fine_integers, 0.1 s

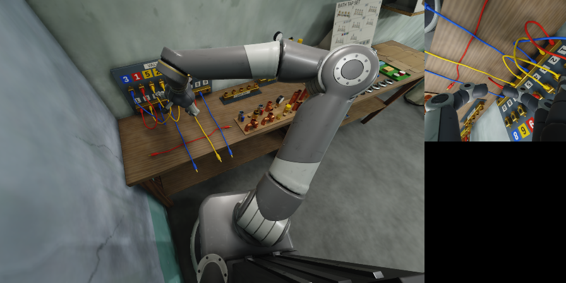R 538 221 207, 40 6 -91, 61 73 31, 27, tips 0 -26 158, 30 124 157, 0 24 160, -30 119 162. Base. Camera 10 149 692, 56 -6 -83, -11 -99 0
53822,22126,20724,9962,25765,2888,2695,0,-2618,15782,3034,12446,15700,0,2407,15997,-3034,11887,16205,0,0,0

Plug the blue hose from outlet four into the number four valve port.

50721,21600,19296,13302,24521,2195,2727,0,-2647,15792,3034,12433,15696,0,2418,15988,-3034,12439,15645,3,0,-1
